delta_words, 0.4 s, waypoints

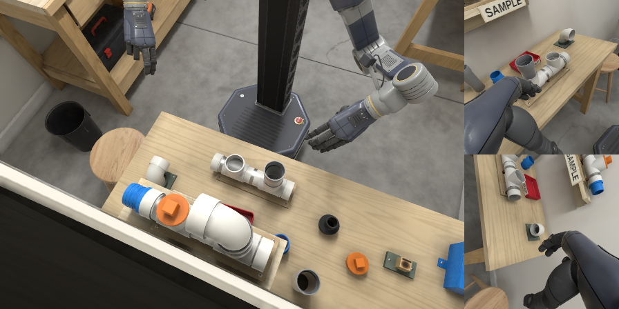R -296 649 604, -32 94 -12, 34 0 -94, 76, tips 15 1 124, 24 92 126, 6 92 125, -10 41 66, -21 39 60. L 210 718 400, -27 91 32, 76 0 64, 96, tips 15 12 123, 21 -106 124, 4 -106 125, -13 -107 122, -28 -104 102. Base. Camera 884, -6 91 41, 100 6 0

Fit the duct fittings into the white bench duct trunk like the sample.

R right 2 down 1 near 6 tipaway 0 close 1t500499500i500501500m500500500r500500499l500500500 L right 2 down 3 near 6 tipaway 0 B552566531
